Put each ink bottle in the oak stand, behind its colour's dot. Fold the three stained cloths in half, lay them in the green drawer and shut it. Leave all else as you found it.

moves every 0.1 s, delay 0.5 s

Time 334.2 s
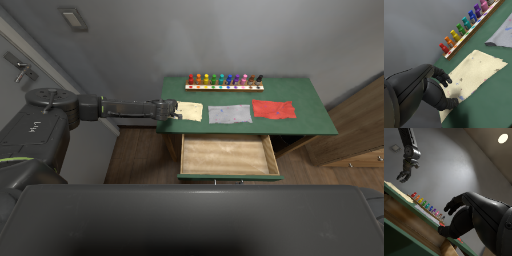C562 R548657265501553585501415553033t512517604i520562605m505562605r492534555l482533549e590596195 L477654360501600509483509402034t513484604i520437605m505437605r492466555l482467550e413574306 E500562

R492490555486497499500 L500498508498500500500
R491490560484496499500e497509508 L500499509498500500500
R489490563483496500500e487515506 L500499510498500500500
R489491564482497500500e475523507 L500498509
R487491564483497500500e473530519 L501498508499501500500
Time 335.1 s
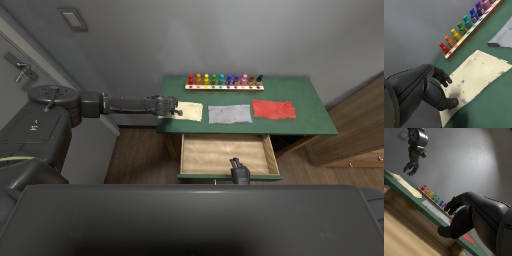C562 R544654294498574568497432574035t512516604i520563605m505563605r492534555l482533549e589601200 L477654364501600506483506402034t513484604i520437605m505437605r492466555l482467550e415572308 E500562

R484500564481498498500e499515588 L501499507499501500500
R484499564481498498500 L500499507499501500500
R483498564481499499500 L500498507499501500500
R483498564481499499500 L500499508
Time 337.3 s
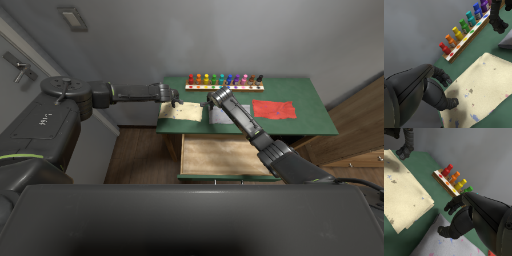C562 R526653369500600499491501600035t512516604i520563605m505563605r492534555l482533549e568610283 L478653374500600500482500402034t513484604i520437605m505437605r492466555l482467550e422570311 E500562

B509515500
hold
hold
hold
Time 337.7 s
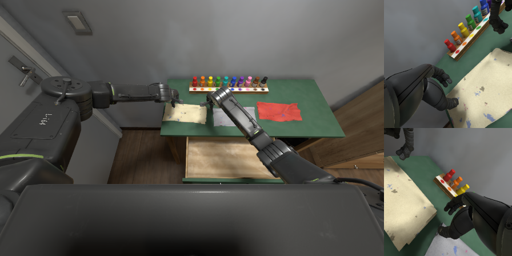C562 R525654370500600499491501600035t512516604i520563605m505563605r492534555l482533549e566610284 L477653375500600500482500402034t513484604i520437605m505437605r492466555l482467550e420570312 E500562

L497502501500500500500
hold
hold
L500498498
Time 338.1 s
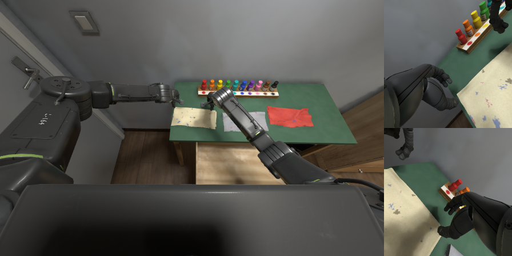C562 R527653369500600500491500600035t512516604i520563605m505563605r492534555l482533549e571610281 L479653373501600500481500402034t513484604i520437605m505437605r492466555l482467550e423570310 E500562

hold
hold
hold
hold
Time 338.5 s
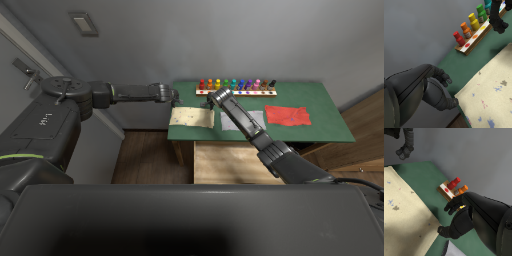C562 R526654369500600499491501600035t512516604i520563605m505563605r492534555l482533549e569610282 L478654374500600500481500402034t513484604i520437605m505437605r492466555l482467550e423570310 E500562

R499507501500501500500m500499500 L502508502500502500500
R499515502500502500500m501500500 L504516503500503500500
R500522503501503500500t501505500i500498500m500498500 L505523505500504500500
R500524504t500501500i500499500m500499500 L505524505500504500500
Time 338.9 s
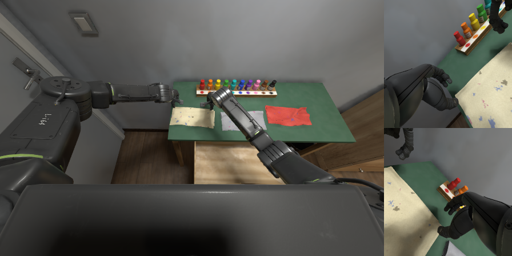C562 R526653370500600500491500600035t512516604i520563605m505563605r492534555l482533549e569610283 L478653374500600500481500402034t513484604i520437605m505437605r492466555l482467550e422570311 E500562

R500524503501502500500t501506500i499497500m500497500 L503524503
R500522501t500498500i500500501m500501500 L502522501
R499517499i500501500m500501500 L501517499
R499512498 L500512499
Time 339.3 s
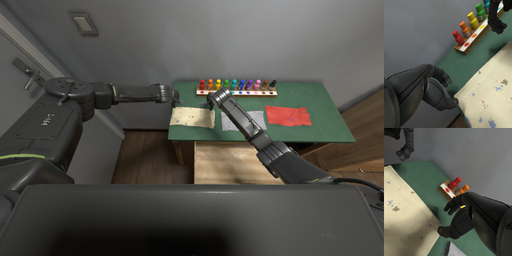C562 R526657370500600499492501600034t512516604i520563605m505563605r492534555l482533549e567610283 L479657375500600500479500402034t513484604i520437605m505437605r492466555l482467550e425573311 E500562

R500508499 L500507499
R500506499 L500506499
R501506499 L500506498
R500506499 L500506498
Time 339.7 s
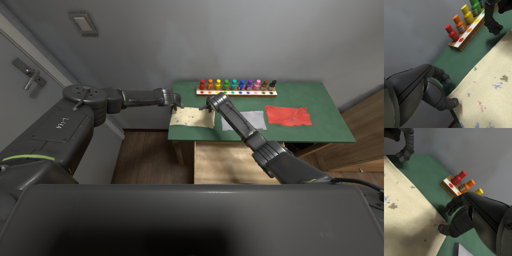C562 R526665371500600500495500600030t513519604i520561606m505562605r492534555l482533549e564611282 L480665376500600499476500403034t513484604i520437605m505437605r492466555l482467550e430578310 E500562

hold
Rt500502500i500498500m500498500 Lt500497500i500503500m500502500
R500501498t500503500i500499500m500499500 Lt500496500i500502500m500501500
R500501498t501508499i500497500m500496499r500500498l501500499 Lt501491499i499504500m500504500r500500498l500500499
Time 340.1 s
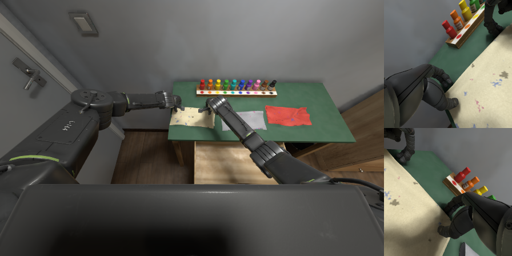C562 R526668371500600500495500600033t513516604i520562605m505562605r492534555l482533549e563611283 L480669376500600500476500403034t513484604i520437605m505437605r492466555l482467550e432580309 E500562

R500501498t500503500i500497500m500497500r500500501l501500501 L500501499t500496500i500503500r499500500l500501500
R500501498t501504500i500498500m500498500r500500501 L500501498t501495500r499500500
R501501497t501510498i499495499m500495499r500500498l500500499 Lt500499500r500500501l500500501
Rt502517496i499492499m500492498 L500501498t500497500i500501500m500501500
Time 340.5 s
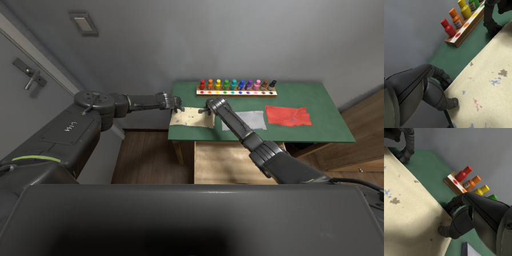C562 R526669372500600500495500600032t512517604i520562605m505562605r492534555l482533549e562611283 L480670377500600500476500403032t512483604i520439605m505438605r492466555l482467550e432581310 E500562

R501501497i499492499l500500498 L500501498t501491498i499505499m500505499r500500499l500499499
R500500497t501511497i500494499m500494499r500500498l501500498 L500501497t502484496i499508498m500508498r500500497l501500498
Rt500506499i500495499m500495499r500500498 Lt502482495i499508498m500508497l501500498
R500499497t500504499i500496499m500496499r500500498l500500498 Li499506499m500506498r500500498l501500498
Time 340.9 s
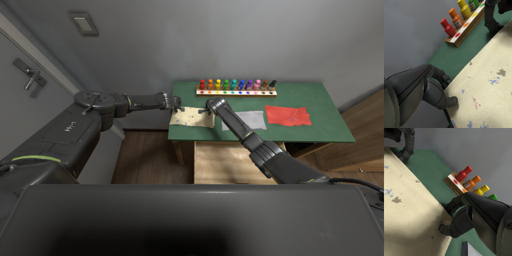C562 R525669371500600500495500600025t512521604i520559605m505558605r492534556l482533550e563611283 L480670376500600500476500403026t512480604i520442605m505441605r491466555l482468550e432581310 E500562

R500499496t500504499i500495499m500496499r500500498l500500498 L500499497t501493498i500505499m500504499r500500498l501500498
Rt500505498m500495499r500500498 Lt500496499m500503500r500500498
R500499496t500506498i499495499r500500498l500500498 L500499496t500495499i500505499m500504500r500500498l500500498
Ri499495499m499495499r500501498 Lt500494498m500504499r500500498l500500498
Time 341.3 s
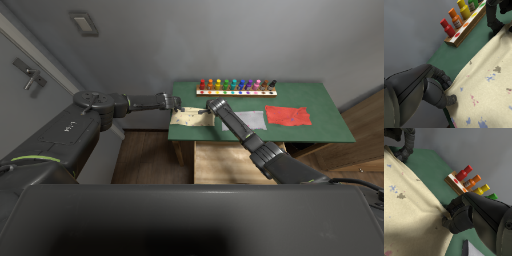C562 R526670370500600500495500600001t514537600i519550604m505550603r492534552l483533547e563612282 L480670376500600500476500403010t513470602i519448604m505447604r491466553l482467549e432581309 E500562

R500500497i499494498l500501499 L500500497t500493498i499506499m500505499r500500498
R500500497t500508497m499495498l500501499 Lt500492497m500505498r500499498l500499498
Ri499494498m500495498r500501499 Li499507498m499506498
Rl500501499 Lt500491497
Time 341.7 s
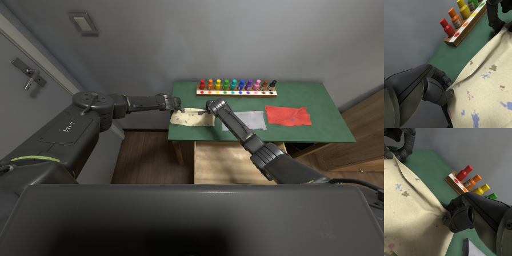C562 R526670369500600500495500600000t514537601i520549604m505548603r492534550l482533545e564612281 L480670375500600500476500403000t514464601i519451604m505451603r492467551l483467546e431581309 E500562

Ri499493498 L500500498r500499499l500499499
Rt500508497m500495498r499501499 Li499508497m500506497
Lt501490496
Lr500499499
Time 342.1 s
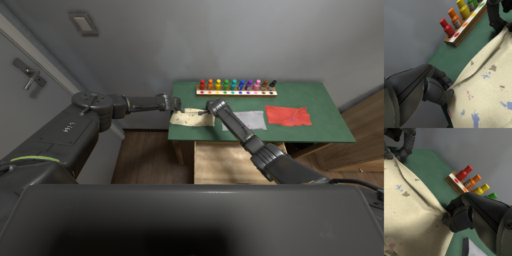C562 R525670369500600500495500600000t514538601i519548604m504546603r492535548l482534543e564613280 L480670375500600500476500403000t514464602i519452605m505452604r492466549l482466544e431581309 E500562

R500499498t500509497i499492498 L500499498
R500495497i499492497 L500495497t500490496e499495502
R501490496m500494497 L500489495e495491503
R501485495t500510496i498491497 L500484495
R500482494 L500482494
R499481494 L500482494
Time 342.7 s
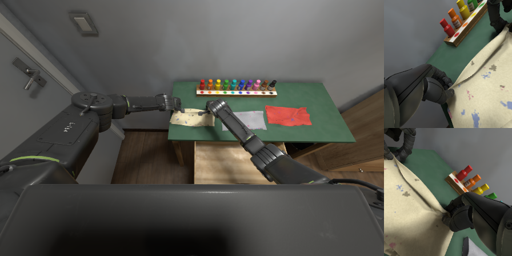C562 R525670369500600500495500600000t515538602i520548605m505546604r491536547l482535543e564613280 L480670375500600500476500403000t514464602i520452605m505452604r492464547l482465543e431581309 E500562

R500482494m499493497 L500482493
R500482494 L500482493
R500482493 L500482492
R500482491500499500500 L500481490
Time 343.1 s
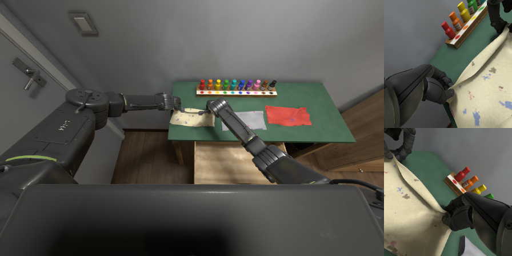C562 R526666367500600500495500600000t515538602i520548605m505546604r491536547l482535543e566613279 L479666373500600500476500403000t514464602i520452605m505452604r492464547l482465543e428578309 E500562

R500482490 L500481487500499500500
R501480488500498500500 L500480484e487489499
R500479487t500511495 L500479482500498500500e487487499
R500478485500498500500 L499479480
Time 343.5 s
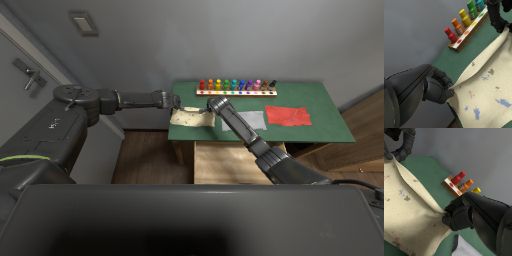C562 R525660365500600500495500600000t514537602i520548605m505545604r491536547l482535543e568613278 L480660371500600500476500403000t515464602i520452605m505453604r492464547l482465543e423574310 E500562

R500479484499498500500 L499479479500498500500
R501479484499498500500e512498498 L499479479500498500500
R500479485500498500500 L499479479
R501479485500498500500 L500479480500498500500
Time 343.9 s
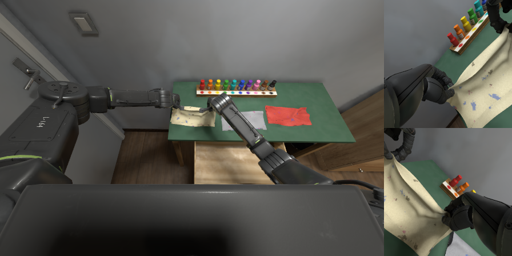C562 R526653362500600501493499600000t514537602i520548605m505545604r491536547l482535543e571613276 L480653366500600500478500403000t515464602i520452605m505453604r492464547l482465543e418571309 E500562

R500479485500498500500 L500479480
R501480486 L500481481499498500500
R500483487500498500500 L500483483
R500486489 L500486486e496490500
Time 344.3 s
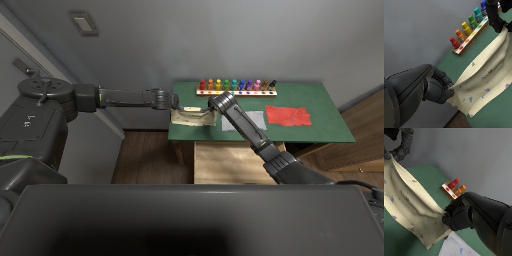C562 R526645357500600500491500600000t514538602i520548605m505545604r491536547l482535543e575613274 L479645359500600501480501402000t515464602i520452605m505453604r492464547l482465543e413567308 E500562

R500490492 L500489489500499500500e497492500
R501494495
R501497497
hold
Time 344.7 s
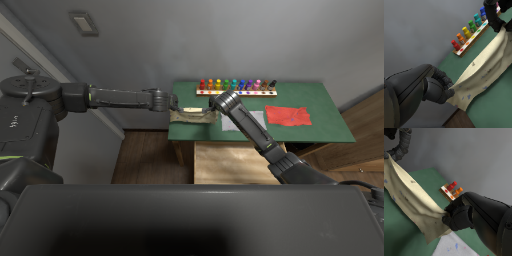C562 R526638352500600501489499599000t514538602i520548605m505545604r491536547l482535543e577613273 L479639353500600500482500402000t515464602i520452605m505453604r492464547l482465543e409564306 E500562

L500499499
hold
hold
hold
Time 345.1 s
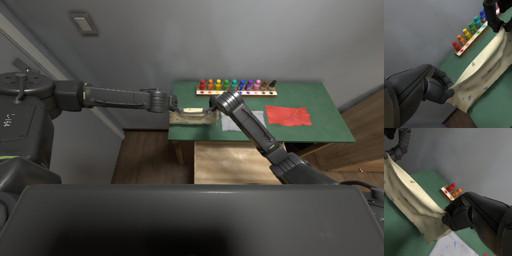C562 R526636350500600500488500599000t514538602i520548605m505545604r491536547l482535543e578613273 L479636351500600500483500401000t515464602i520452605m505453604r492464547l482465543e408562306 E500562

B499498500
B497489500
B494475500
B491461501
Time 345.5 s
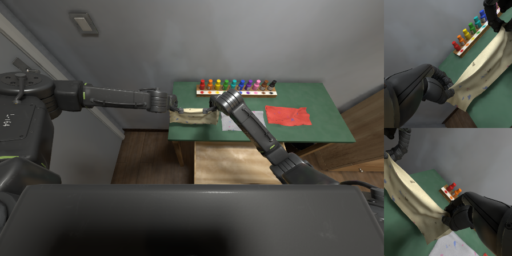C562 R526636350500600500488500599000t514538602i520548605m505545604r491536547l482535543e578613273 L479636350500600500483500401000t515464602i520452605m505453604r492464547l482465543e408562306 E500562

B488451501
L505498498500500501500 B486444501
B485441501
L498500499 B486443501
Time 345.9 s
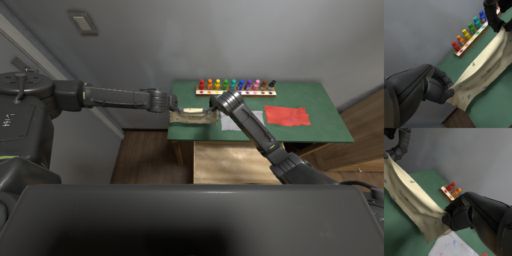C562 R527636349501600500488500599000t514538602i520548605m505545604r491536547l482535543e581613272 L480636350501600500483500401000t515464602i520452605m505453604r492464547l482465543e411562306 E500562

B488450501
B490460500
B493473500
B497487500
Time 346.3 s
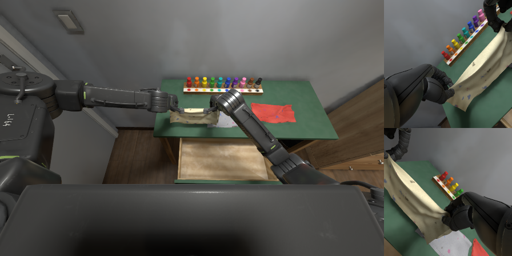C562 R526636350500600500488500599000t514538602i520548605m505545604r491536547l482535543e578613273 L479636350500600500483500401000t515464602i520452605m505453604r492464547l482465543e407562306 E500562

hold
hold
hold
hold
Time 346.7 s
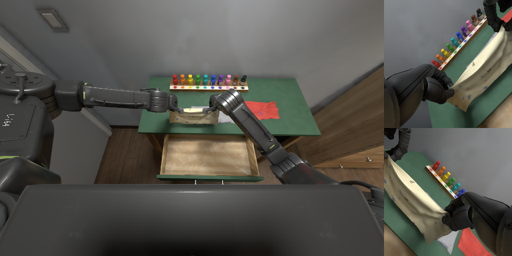C562 R525636350500600500488500599000t514538602i520548605m505545604r491536547l482535543e576613273 L478636351500600500483500401000t515464602i520452605m505453604r492464547l482465543e406562306 E500562

hold
hold
hold
hold
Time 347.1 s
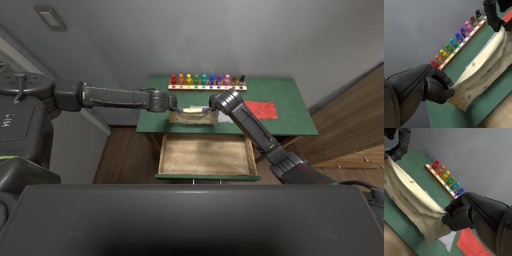C562 R526636350500600500488500599000t514538602i520548605m505545604r491536547l482535543e579613272 L479636350500600500483500401000t515464602i520452605m505453604r492464547l482465543e409562306 E500562

hold
hold
hold
hold
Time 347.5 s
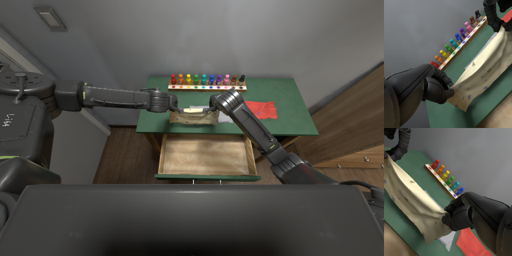C562 R526636350500600500488500599000t514538602i520548605m505545604r491536547l482535543e578613273 L479636351500600500483500401000t515464602i520452605m505453604r492464547l482465543e407562306 E500562

hold
hold
hold
hold
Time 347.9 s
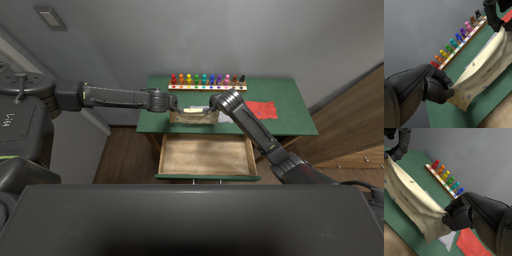C562 R526636350500600500488500599000t514538602i520548605m505545604r491536547l482535543e578613273 L479636350500600500483500401000t515464602i520452605m505453604r492464547l482465543e408562306 E500562

hold
hold
hold
R500500494e505498499 L500500494
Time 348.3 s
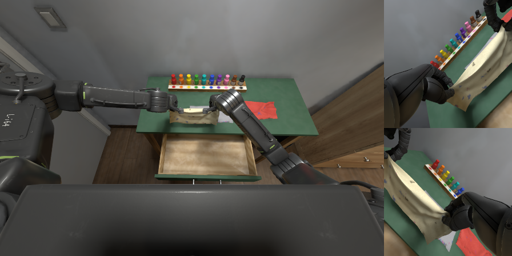C562 R526636350500600500488500599000t514538602i520548605m505545604r491536547l482535543e578613273 L479636350500600500483500401000t515464602i520452605m505453604r492464547l482465543e408562306 E500562

R500501488e510497498 L500501488
R500503480e516495496 L500503480
R500504475e520494495 L500504475
R500505471e523491495 L500505471
R500505468e524489495 L500505468
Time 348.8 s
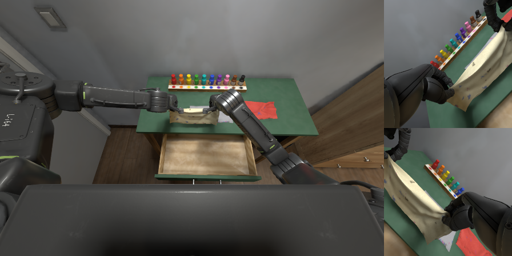C562 R526636349500600500488500599000t514538602i520548605m505545604r491536547l482535543e579612273 L479636350500600500483500401000t514464602i520452605m505453604r492464547l482465543e408562306 E500562

R500506466e524489494 L500507466
R500507465e521490493 L499508466
R500510465e516495489 L499510466
R499511466e511499485 L499511467
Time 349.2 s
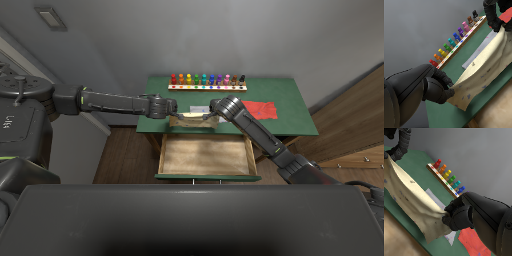C562 R526637342500600501488499599000t514538602i520548605m505545604r491536547l482535543e585610271 L479637343500600500483500401000t514464602i520452605m505453604r492464547l482465543e406564305 E500562

R499514467 L500514467
R500516468 L500516468
R500518469 L500518469
R500519470 L500519470
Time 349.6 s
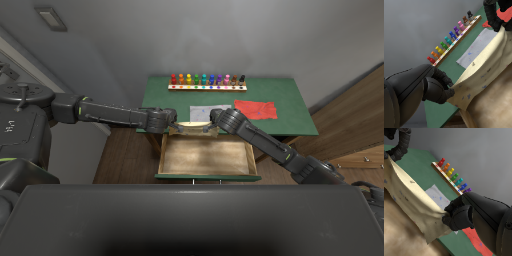C562 R525640330500600501488499599000t514538602i520548605m505545604r491536547l482535543e593607268 L478640331500600500483500401000t515464602i520452605m505453604r492464547l482465543e404568302 E500562

R500520470 L500520470e503517494
R500520471 L499520471e504517494
R499521471 L499521471e504517493
R499520471 L499520471e504518492
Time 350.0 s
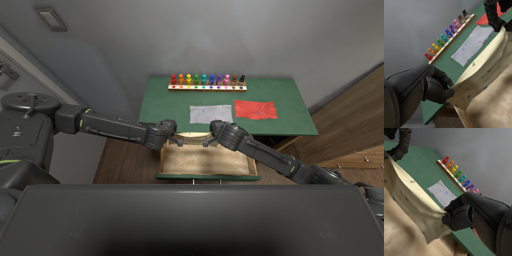C562 R525646319500600501488499599000t514538602i520548605m505545604r491536547l482535543e595608260 L478646320500600500483500401000t515464602i520452605m505453604r492464547l482465543e404573300 E500562

R500520472 L499520472
R500519474 L500520474
R500518479 L500518479e501519487
R500517483 L500516483e499519484
